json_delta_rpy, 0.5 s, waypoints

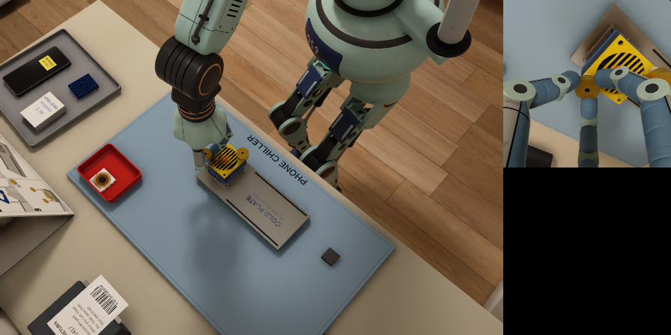R 464 179 112, 1 0 -100, -42 91 -1, 18, tips 0 -16 146, 16 7 146, -14 11 146. Base. Camera 602 598 888, -23 -40 -89, -86 51 -1

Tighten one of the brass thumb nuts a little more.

{"arm": {"position": {"x": 0.7, "y": 0.3, "z": 0.1}, "rotation": {"roll": 0.3, "pitch": 0.1, "yaw": -67.1}, "grip": 0.02, "thumb": {"thumb_x": 0.0, "thumb_y": 9.3, "thumb_z": -3.9}, "index": {"index_x": -15.2, "index_y": -3.3, "index_z": -6.5}, "middle": {"middle_x": 9.4, "middle_y": -11.8, "middle_z": -6.5}}, "base": {"forward": -0.1, "left": 0.0, "turn_left": 0.0}}
